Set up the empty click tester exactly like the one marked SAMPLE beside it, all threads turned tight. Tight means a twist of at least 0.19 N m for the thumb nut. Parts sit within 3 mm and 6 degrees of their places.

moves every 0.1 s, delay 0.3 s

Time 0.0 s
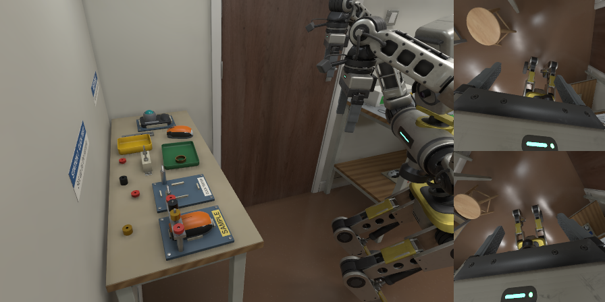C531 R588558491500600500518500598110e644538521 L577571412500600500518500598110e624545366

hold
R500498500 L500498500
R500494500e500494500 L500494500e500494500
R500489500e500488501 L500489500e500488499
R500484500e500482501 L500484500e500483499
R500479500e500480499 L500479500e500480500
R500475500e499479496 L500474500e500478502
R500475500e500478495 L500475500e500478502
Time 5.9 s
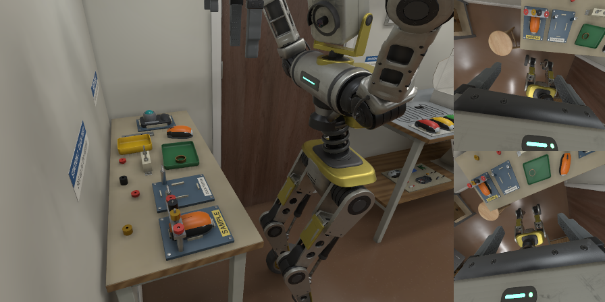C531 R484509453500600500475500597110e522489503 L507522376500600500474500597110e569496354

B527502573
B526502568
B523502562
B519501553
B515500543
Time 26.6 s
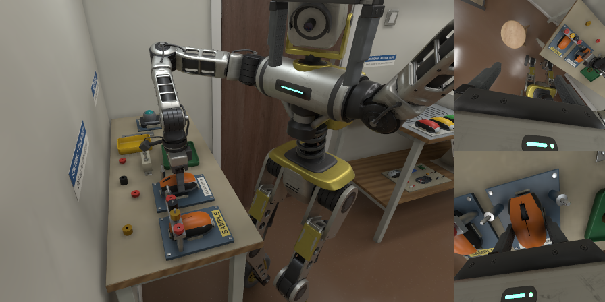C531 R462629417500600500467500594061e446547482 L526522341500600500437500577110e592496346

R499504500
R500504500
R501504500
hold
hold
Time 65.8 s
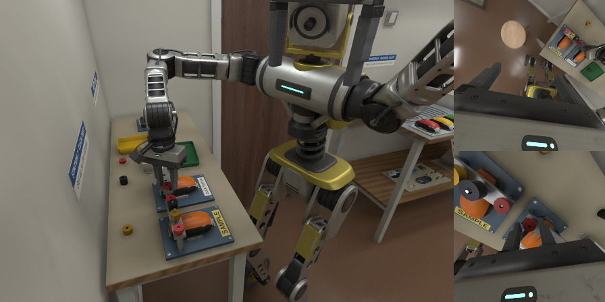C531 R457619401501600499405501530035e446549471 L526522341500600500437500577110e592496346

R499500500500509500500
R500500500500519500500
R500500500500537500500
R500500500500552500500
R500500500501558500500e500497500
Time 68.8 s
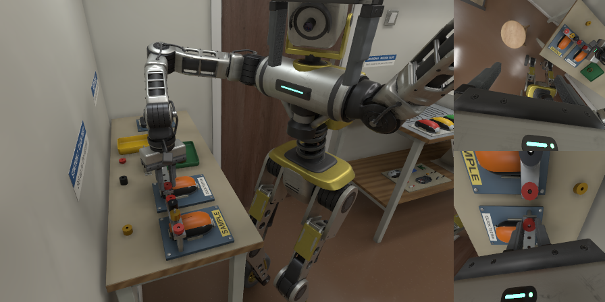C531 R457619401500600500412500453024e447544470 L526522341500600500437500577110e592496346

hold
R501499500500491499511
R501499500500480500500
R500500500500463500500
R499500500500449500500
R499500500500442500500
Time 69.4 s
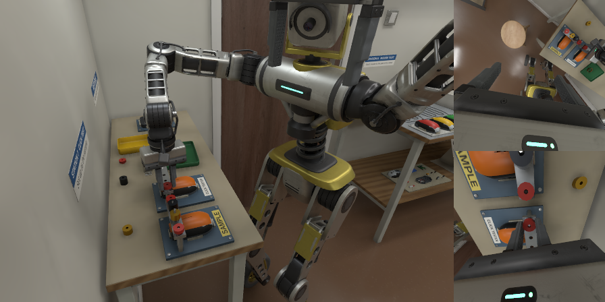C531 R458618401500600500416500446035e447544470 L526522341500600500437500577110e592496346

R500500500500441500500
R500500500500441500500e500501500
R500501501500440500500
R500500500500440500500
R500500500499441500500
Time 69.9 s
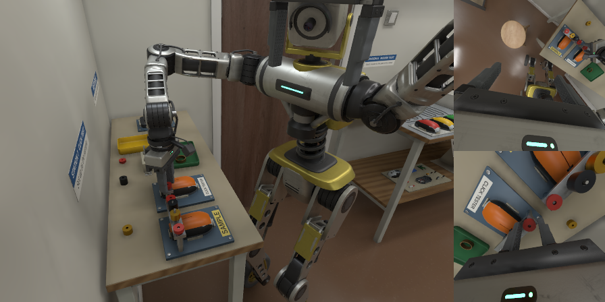C531 R457618401500600500497500400035e446546470 L526522341500600500437500577110e592496346

R500500500499441500500e500499500
R500500500499440501500
R500500499499440501500
R500500500500441500500
R500500500500441500500
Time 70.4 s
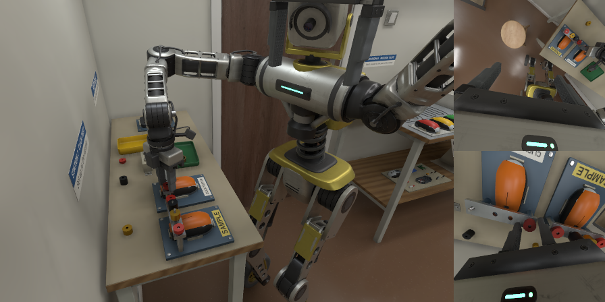C531 R457619401500600500589499453035e446547470 L526522341500600500437500577110e592496346

R500500500500440500500
R500500500500440500500e500499500
R500500500500441501500
R500500500499441501500
R501500500500440500500
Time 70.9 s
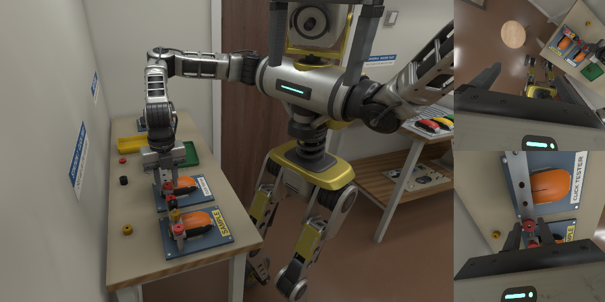C531 R457619401500600500581500559035e446548470 L526522341500600500437500577110e592496346

R500500500500440500500
R500500500500441500500e500500500
R500500500500441500500
R500500500500441500500
R500500500500441500500
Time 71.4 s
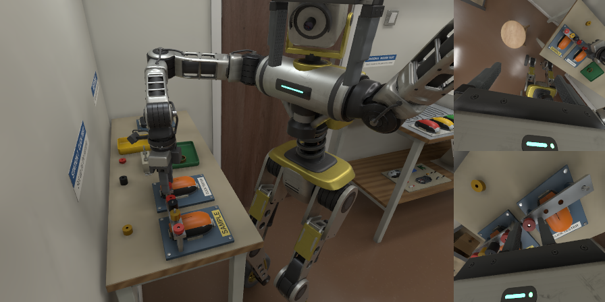C531 R457619401500600500483500598035e446549471 L526522341500600500437500577110e592496346

R500500500499444500500e500499501
R500500500499465500500
R500500500500487500500
hold
hold
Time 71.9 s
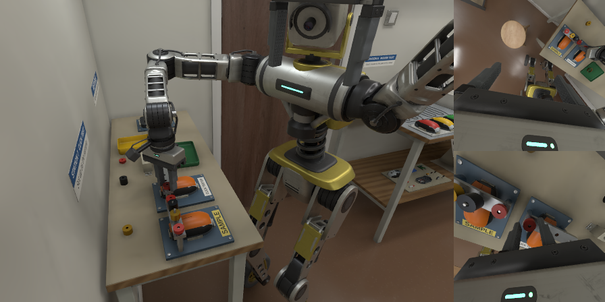C531 R457619401501600499406501534035e446549471 L526522341500600500437500577110e592496346

R500500500500510500476
R500500500500521500500
R500500500500537500500
R500500500500551500500
R500500500500558500500
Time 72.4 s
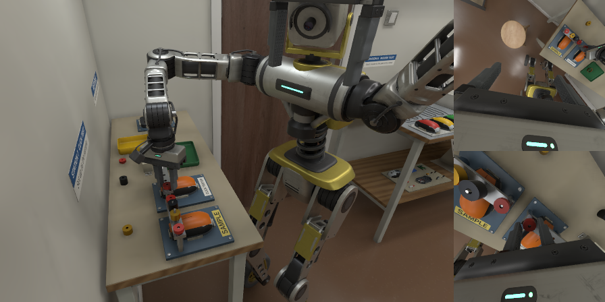C531 R457619401501600500406501535024e446549471 L526522341500600500437500577110e592496346

R500500500501559500500e500497500
R500500500501559499500
R500500500500560500500
R500500500500560500500e500498501
R500500501500559500500
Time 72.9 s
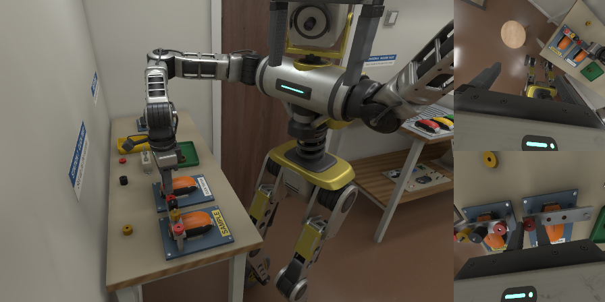C531 R457619401500600500481500598024e446549471 L526522341500600500437500577110e592496346

R500500501500559500500
R500500501500557500500e500497501
R500500501500543499500
R500500501501528499500
R500499501501522499500
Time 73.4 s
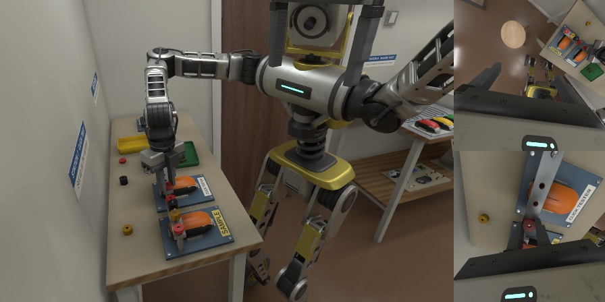C531 R457619401500600499579500561024e446548471 L526522341500600500437500577110e592496346

R500499501500520500500
R500499501500519500500
R500499501500522500500
R500499501500536499500e501495498
R500499501501549499500
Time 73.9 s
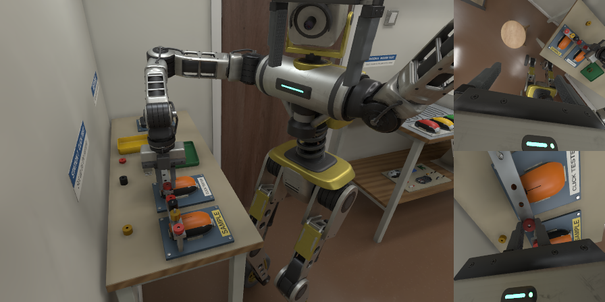C531 R457619401500600499599500515024e446548471 L526522341500600500437500577110e592496346

R500499501501546499500
R500499501500537500500
R500499501500532500500
R500500500500496500500
hold
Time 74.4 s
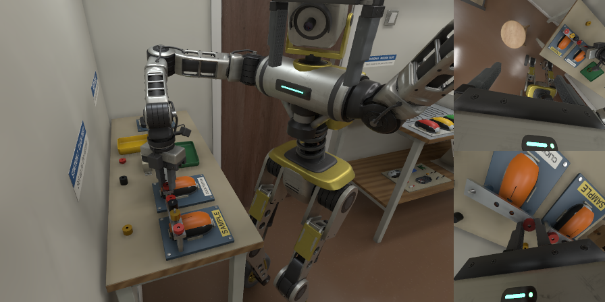C531 R457619401500600500585500447024e446547470 L526522341500600500437500577110e592496346

hold
hold
hold
R500500500500507500500
R500500501500515500500
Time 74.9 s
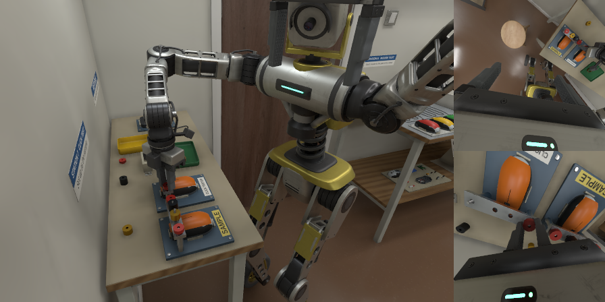C531 R457619401500600500583500445023e446547470 L526522341500600500437500577110e592496346

R500500501500519500500
R500500501501519500500
R500500500501513500500
R500500500
hold
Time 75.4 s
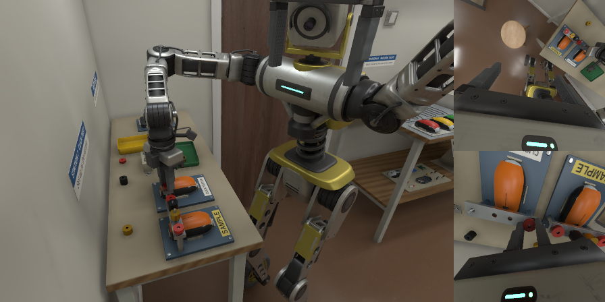C531 R457619401500600500569500428024e446547470 L526522341500600500437500577110e592496346

hold
R500500500500501500514
hold
hold
hold
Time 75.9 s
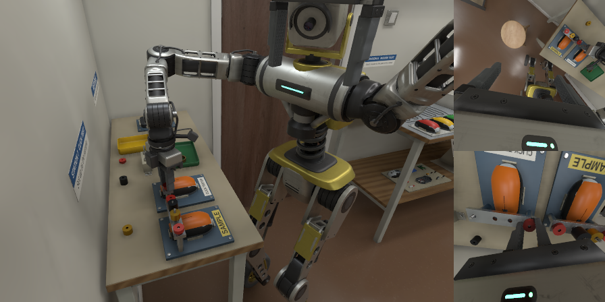C531 R457619401500600500566500425037e446547470 L526522341500600500437500577110e592496346

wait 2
R500493500500500500504
R499485501500498500500
R493483508500490500500
R486486516500481500500
R477492526500473500500e499496530
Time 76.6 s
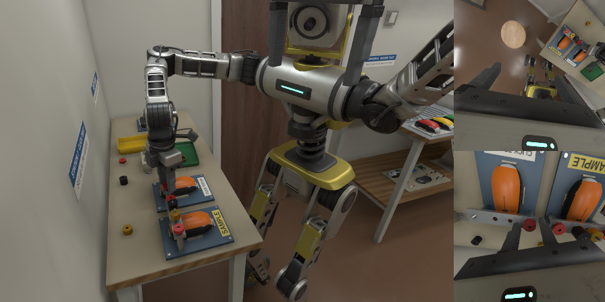C531 R457617401500600500566500425042e446546471 L526522341500600500437500577110e592496346

R470497533500467500500e500499536
R467500536500464500500e502502539
R467501536500463500500
R467501536500463500500
R467501536500463500500
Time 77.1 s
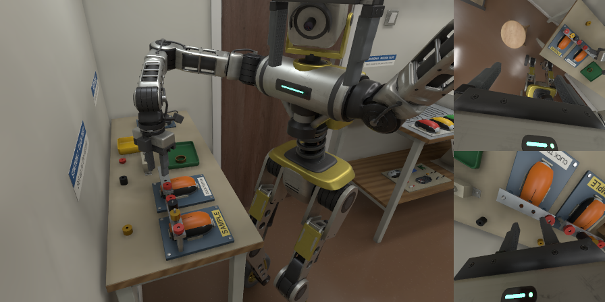C531 R446612413500600500592500461042e446545487 L526522341500600500437500577110e592496346

R467501536500463500500
R467501536500463500500
R467502536500463501500
R467504536500463501500e507501519
R467506536500463500500
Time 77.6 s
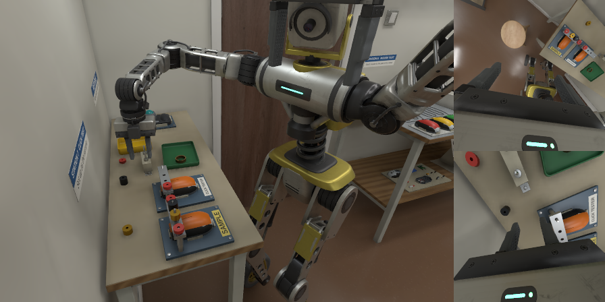C531 R428612433500600499596500528042e449548503 L526522341500600500437500577110e592497347

R468508535500463500500
R470516533500463501500
R473523529500464501500
R482528520501470501500
R491530510501477501500
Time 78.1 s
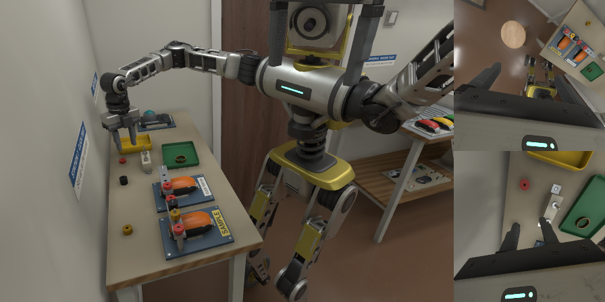C531 R411615453501600499556500583042e452551511 L526522341500600500437500577110e592496346

R497525503500487500500
R499517501
R500508500
hold
hold
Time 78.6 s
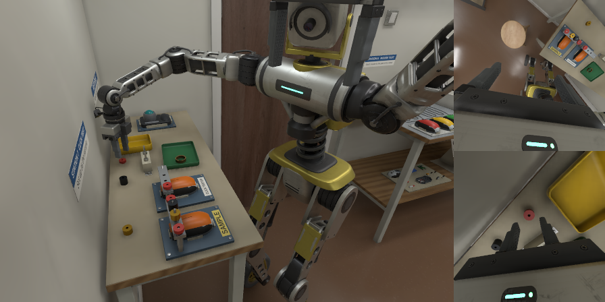C531 R404629460501600500518500598042e452554510 L526522341500600500437500577110e592496346

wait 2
R498504500
R495509501
R496513501501500501500
R498513501
R499510500
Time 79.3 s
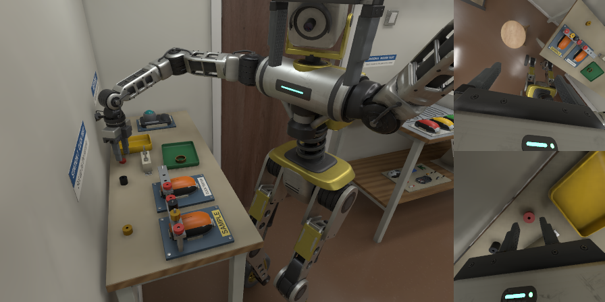C531 R403632460500600500518500598042e451556509 L526522341500600500437500577110e592496346

R499506500
hold
hold
hold
hold
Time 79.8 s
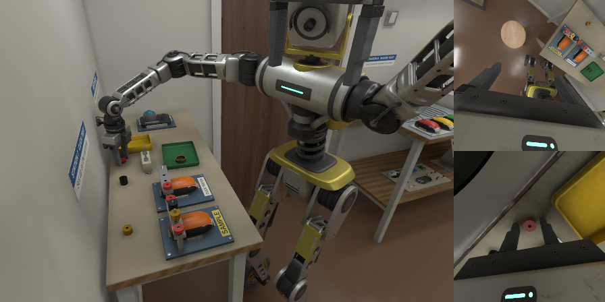C531 R402637461500600501518500598042e451557508 L526522341500600500437500577110e592496346

hold
R500500500500500500477
hold
hold
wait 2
R500500500500500500493
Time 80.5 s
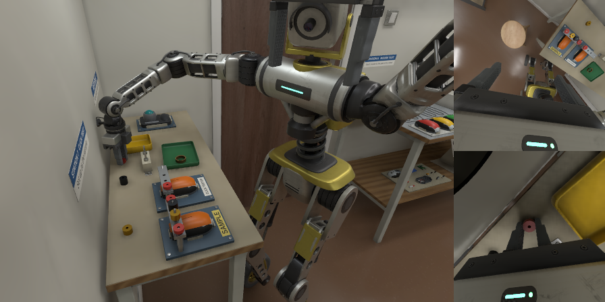C531 R402637461500600500518500598024e451557508 L526522341500600500437500577110e592496346

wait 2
R500496500
R500491500
R501482500500499500500
R502474499500496500500
R509467493500489500500e503487507
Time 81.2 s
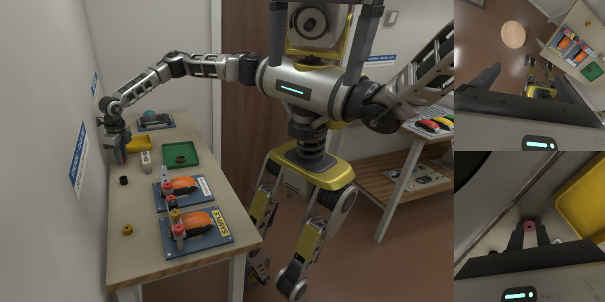C531 R402636461499600500518500598024e451557508 L526522341500600500437500577110e592496346

R519465486500482500500
R529470479500477500500
R536478474500476499500
R539483471500476499500
R541487469500476499500
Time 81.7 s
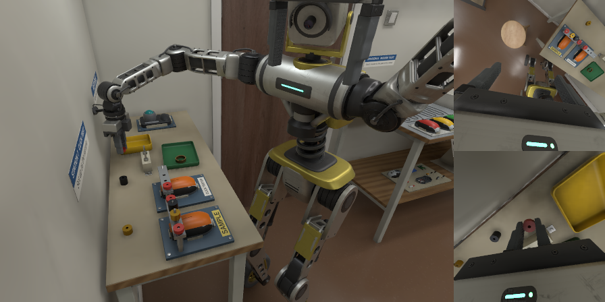C531 R408620456499600500498500600024e453551512 L526522341500600500437500577110e592495346

R542491469500475500500e496494490
R542493469500475500500e495492487
R542493469500476499500
R540494471500478499500
R533499476500481499500
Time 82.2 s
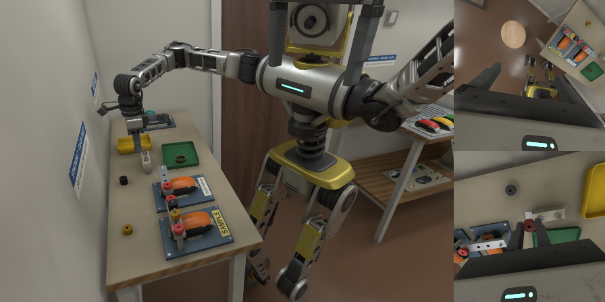C531 R430613440499600500453499588024e451548508 L526522341500600500437500577110e592496346

R525505482500485499500 L500500500
R514509489499491500500
R506510495499495500500
R501506499
R500502500
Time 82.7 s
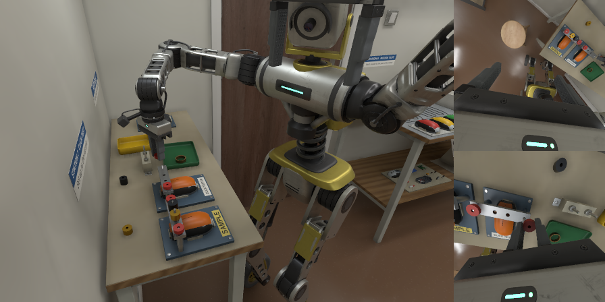C531 R447612427500600500425500567024e448548499 L526522341500600500437500577110e592496346

hold
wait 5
R500501500
R500503500
R500504500
R500505500
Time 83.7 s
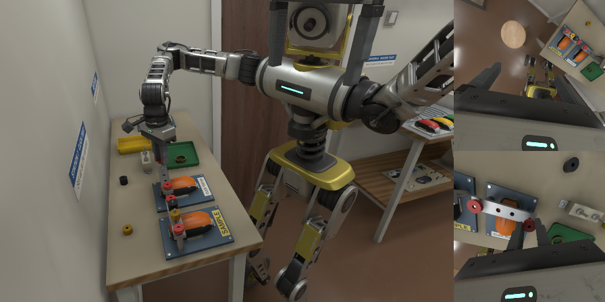C531 R448615427500600499424500565024e448548498 L526522341500600500437500577110e592496346

R500505500
R499505500
R499505500
R500504500
hold
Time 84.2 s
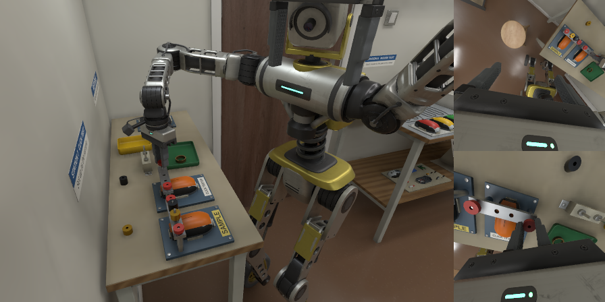C531 R448617427500600499424500565024e448549498 L526522341500600500437500577110e592496346

hold
R500501501500509500490
R500501501501520500500
R500501501501537500500e500496498
R500501501500551500500
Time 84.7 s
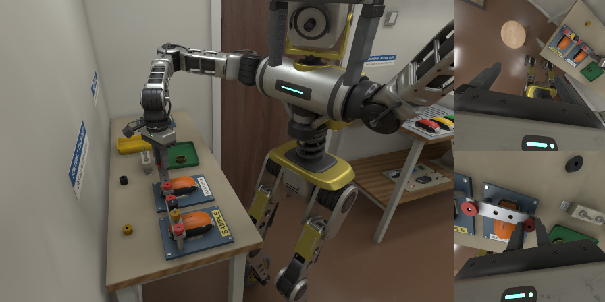C531 R448618427500600499425500566024e448550498 L526522341500600500437500577110e592496346

R500501501500558500500
R500501501500560499500
R500501501500560499500
R500501501500559500500e500497500
R500501501500559500500
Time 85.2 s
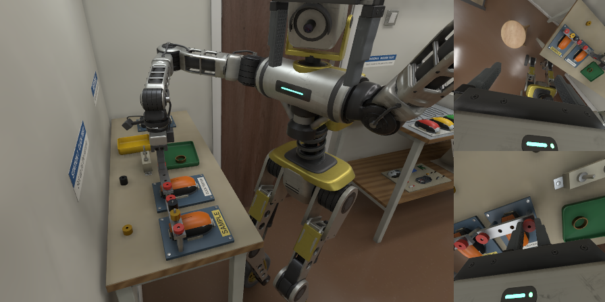C531 R448618427499600500498500600023e448550498 L526522341500600500437500577110e592497347

R500501501500560499500
R500501501500560499500
R500501501500559500500
R500501501500559500500e500499499
R500501501500560500500
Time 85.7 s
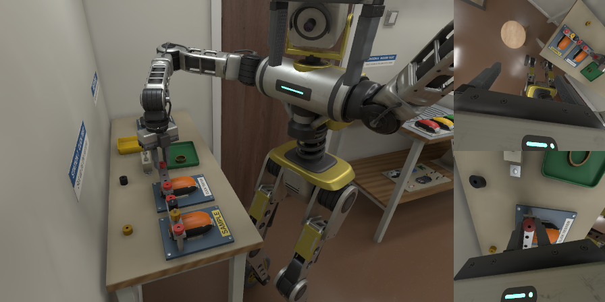C531 R448618427500600500589500546024e448549498 L526522341500600500437500577110e592497347

R500501501500560500500
R500501501500560500500
R500501501500560500500e500498499
R500501501500559500500
R500501501500559500500
